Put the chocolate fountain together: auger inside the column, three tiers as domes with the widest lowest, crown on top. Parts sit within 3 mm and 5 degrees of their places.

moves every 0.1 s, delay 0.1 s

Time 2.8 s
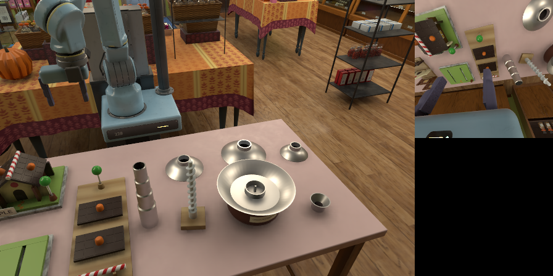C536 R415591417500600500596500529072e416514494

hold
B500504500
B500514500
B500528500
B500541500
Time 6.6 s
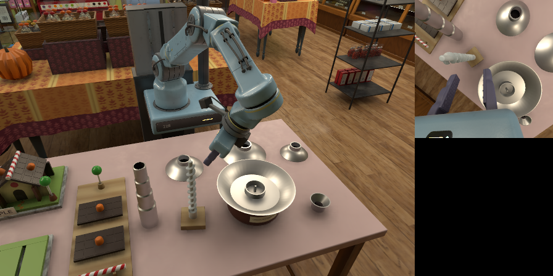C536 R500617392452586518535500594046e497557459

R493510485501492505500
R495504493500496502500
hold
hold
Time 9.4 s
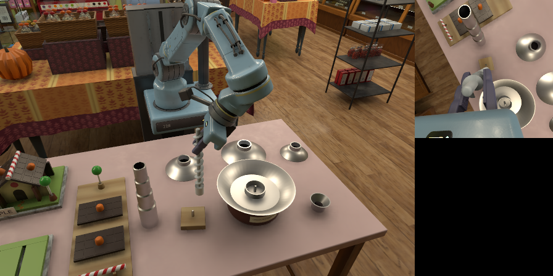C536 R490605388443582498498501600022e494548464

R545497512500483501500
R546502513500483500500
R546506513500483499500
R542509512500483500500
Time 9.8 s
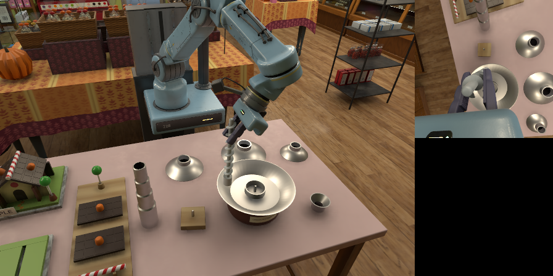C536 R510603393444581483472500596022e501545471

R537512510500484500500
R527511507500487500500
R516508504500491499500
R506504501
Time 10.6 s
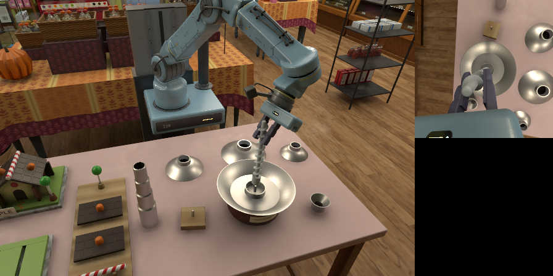C536 R527608397451582469447500585022e506544476

R500505500
R500510500501500500500
R500511500
R500509500
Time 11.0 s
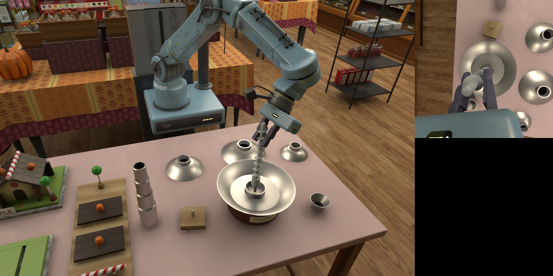C536 R527610397451582470447500585022e506545475

R500509500
R500512500
R499512500
R500510500
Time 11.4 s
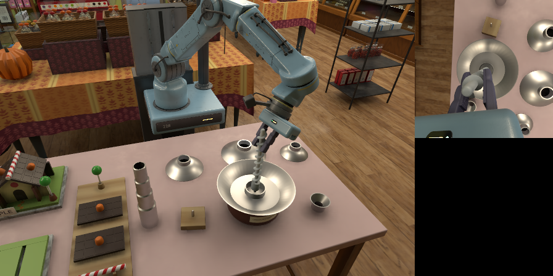C536 R527615397451582470447500585022e507546474

R500506500
hold
hold
R499501500500500500514
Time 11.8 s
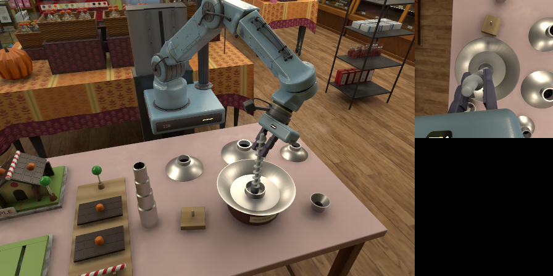C536 R528618397451582470447500585022e507547474

hold
hold
hold
R502498503500500500518
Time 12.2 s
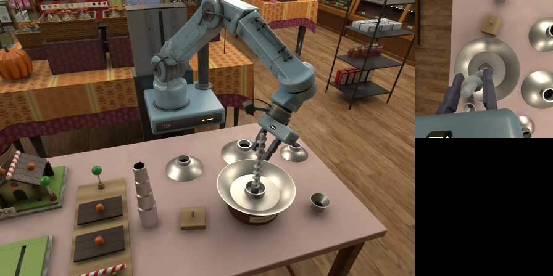C536 R527618397451582470447500585036e507547474

R505495508
R510488513
R515480514500501501500
R509470511499502503500
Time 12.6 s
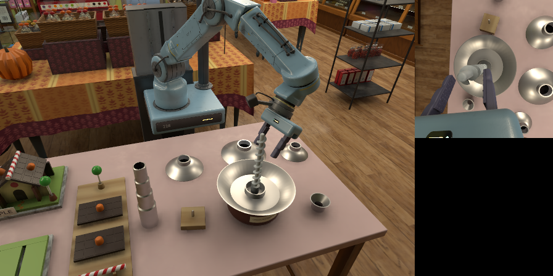C536 R530614401451582470447500585054e508546476

R494461504497504504500
R475461498496505505500
R460473493497505506500
R451487491497505506500
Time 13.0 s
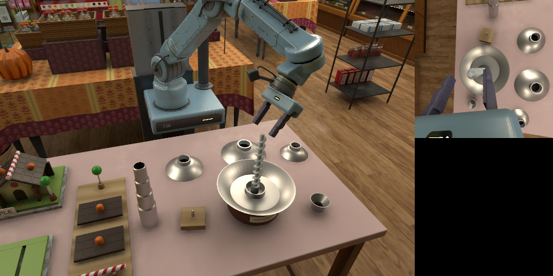C536 R525599402444577469452501588054e507541481

R448497490497505506500
R447504490497504506500
R449509489498504506500
R450512490498505505500
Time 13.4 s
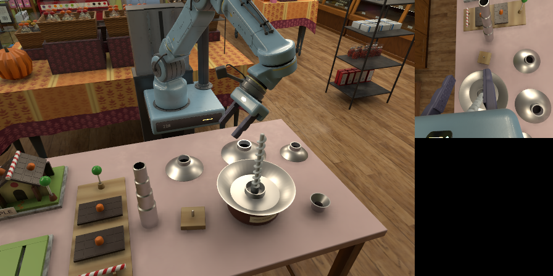C536 R503599398436571471459500591054e500536481

R451516489498504505500
R451518490498504505500
R453521490498504506500
R455523490498504506500
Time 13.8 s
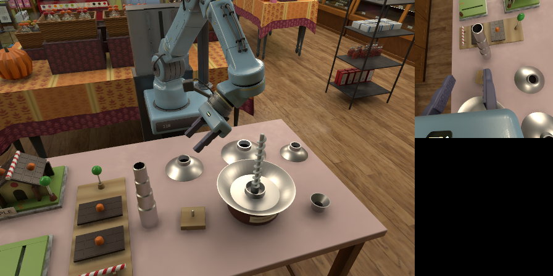C536 R481606394429565473465500594054e495536477

R456525490498504505500
R463523491498504504500
R474518494498503504500
R486511497
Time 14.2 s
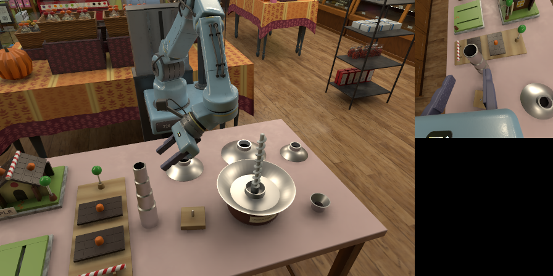C536 R464616390422559476471500596054e492541470

R494504499
hold
hold
hold
R492505497
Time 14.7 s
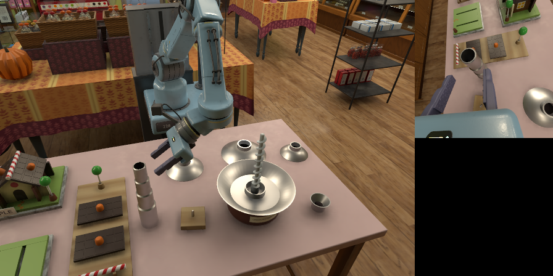C536 R461618390422557476471500596054e492542468

R484510493
R478512490
R479512490500500500495
R484511491
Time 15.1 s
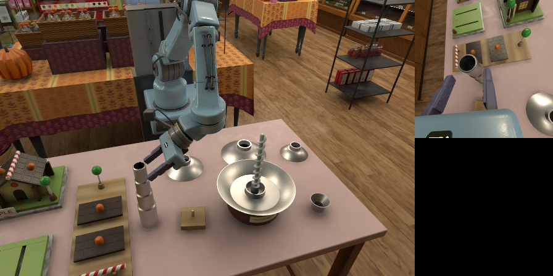C536 R455621387422557476471500596054e490544465

R489508492500500500460
R495504495500500500460
R499501497500500500460
R501499499500500500469
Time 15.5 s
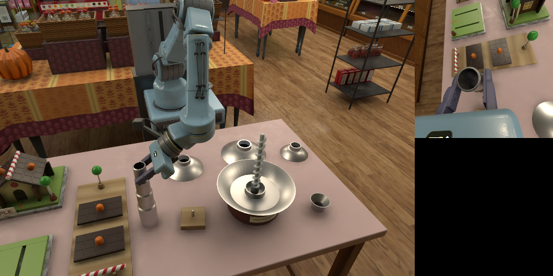C536 R450625384422557477471500596031e488547462

hold
hold
R500498500
R500489500499498500500
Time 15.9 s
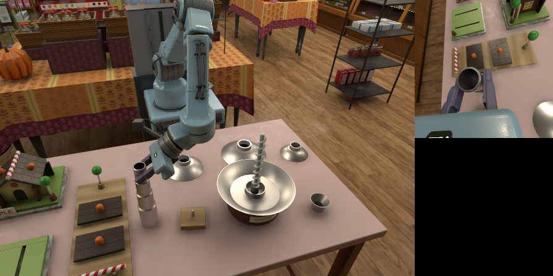C536 R450624384422557477471499596031e488547462

R501477500499497500500
R505463501500494500500
R510454501500491500500
R517450502499490500500
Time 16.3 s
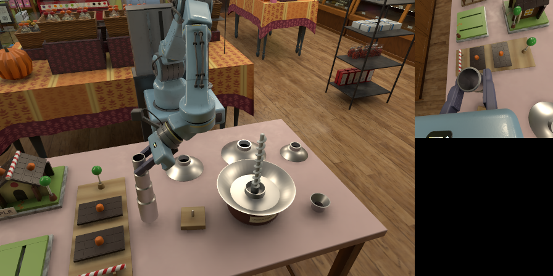C536 R451615384423557473466500594031e487542466

R522451503500490500500
R527454504500490500500
R529456505499490500500
R532458506499491500500
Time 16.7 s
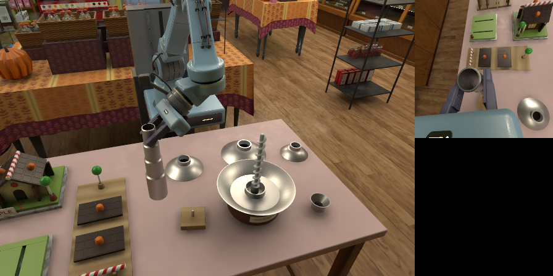C536 R460595385428557461452500588031e485532478

R535460506500491500500
R538462506500490500500
R539464506500490500500
R540466506499490500500
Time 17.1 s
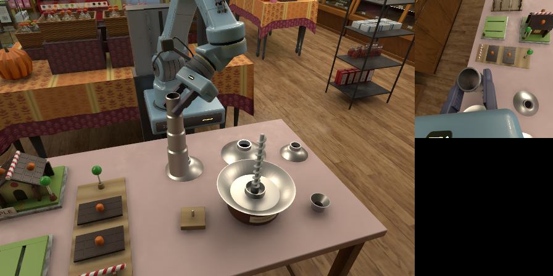C536 R475577388434557451440500580031e485526487

R542468507499490500500
R544469508500490500500
R544471507500490500500
R547474507500489500500
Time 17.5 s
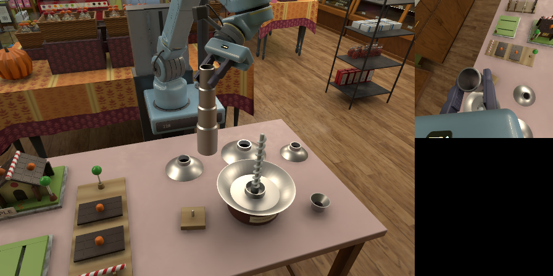C536 R493563390442557442429500570031e487524493

R549477508499489500500
R550482509499489500500
R548489508500488500500
R537498506500490500500
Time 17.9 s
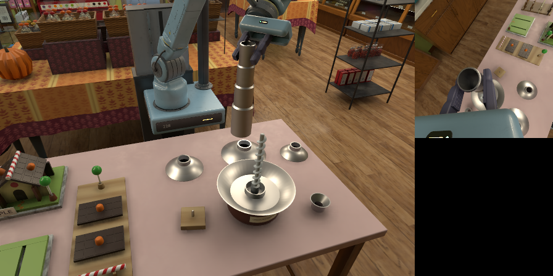C536 R514553393453557433418500558031e492525495

R525505503500492500500
R512506502
hold
hold
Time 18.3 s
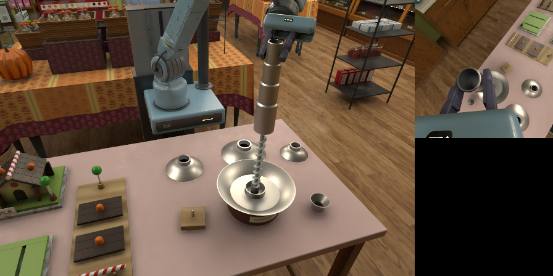C536 R526554395461557428412500548031e495526495

hold
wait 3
R499499499
hold
hold
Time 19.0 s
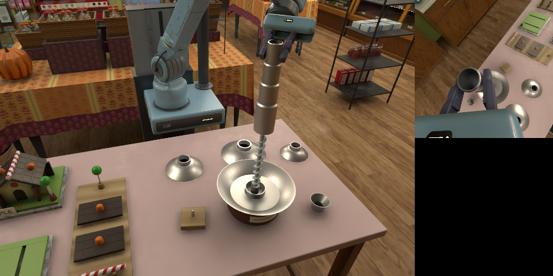C536 R526554395461557428412500548031e495526495

hold
R500508502
R500516502499499500500
R501518502
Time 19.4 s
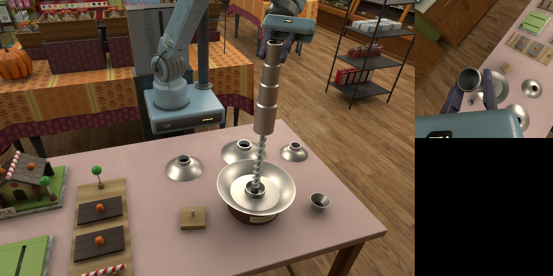C536 R526555395461557428412500548031e495526495

R500516501500500500500
R500518500
R500521500
R500530501
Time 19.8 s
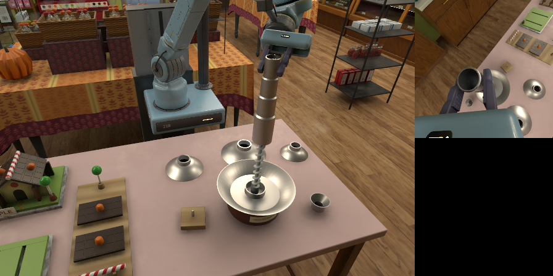C536 R526562395461557427412500547031e495526496

R500537500
R500541500
R500541500
R500541501
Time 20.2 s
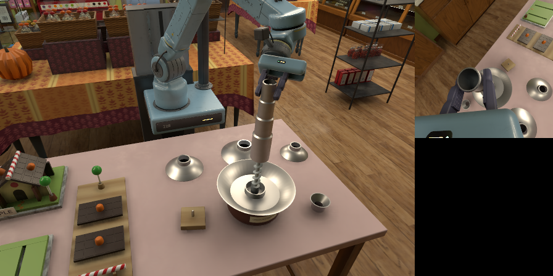C536 R526578395461556427412500547031e497528494

R500541500
R500540500
R500537500
R500527501
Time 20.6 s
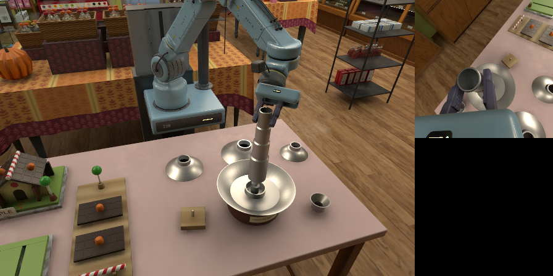C536 R526596395461557427412500547031e502532491

R500517501
R500512501
R500511501
R500510500
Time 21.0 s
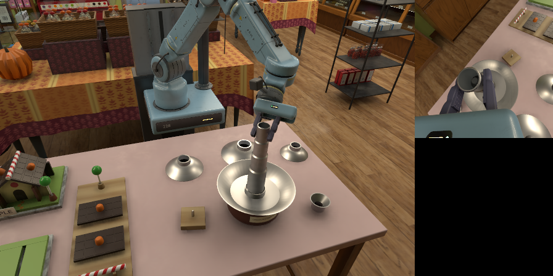C536 R526606395461557427412500547031e505535488

R500508500
R500505500
hold
hold
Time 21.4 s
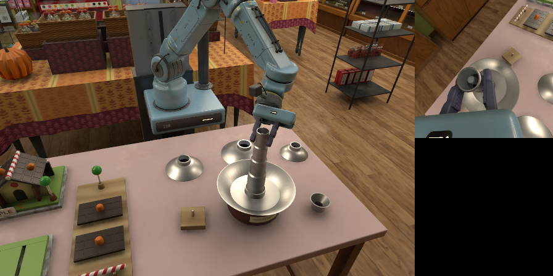C536 R526609395461557427412500547031e506536488

R500500500
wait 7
R500500500500500500513
hold
hold
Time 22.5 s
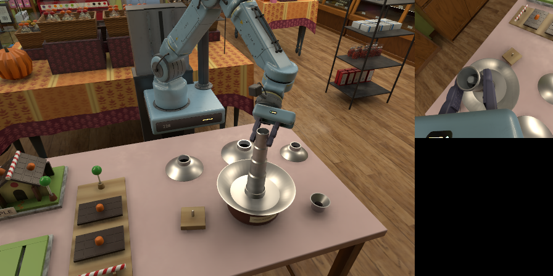C536 R526609395461557427412500547036e506536488

hold
R500500500500500500528
R500498504
R499495511
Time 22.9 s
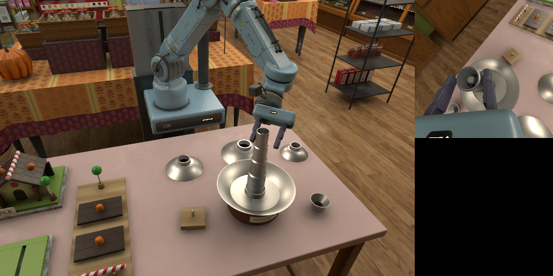C536 R526609395461557427412500547056e506536488

R502492521
R507492531
R507501539
R503516545
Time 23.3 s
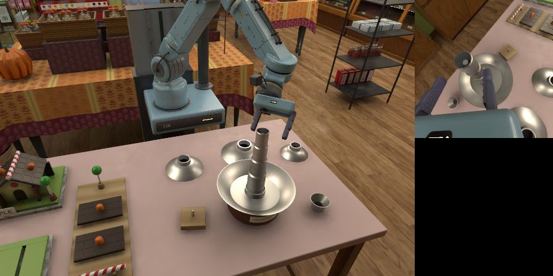C536 R528606406462557427412500547072e505532493

R499526547
R498529547
R497530546501501500500
R497531545
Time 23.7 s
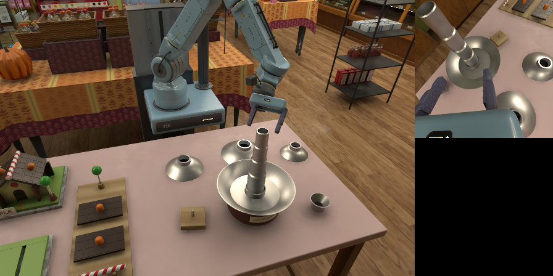C536 R528617426462557427412500547072e506530501

R497532544
R497533545
R497534544
R496536542
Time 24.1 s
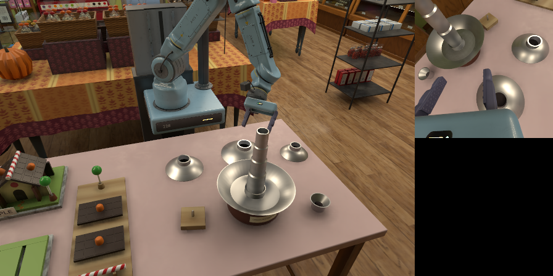C536 R527631446461557428412500547072e512531506

R496537540
R495539538
R496535531
R497527520501500500500
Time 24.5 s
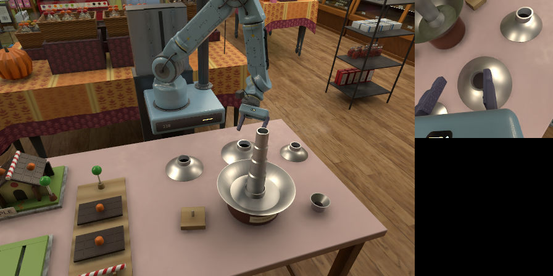C536 R526648463461557428412500547072e523539510

R498517510
R499507504
hold
hold
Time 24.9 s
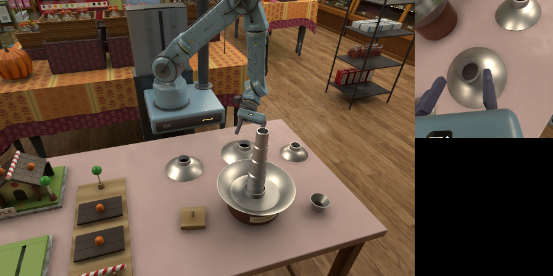C536 R525654467461558428412500547072e529544511

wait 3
R501500500
hold
hold
R500501499
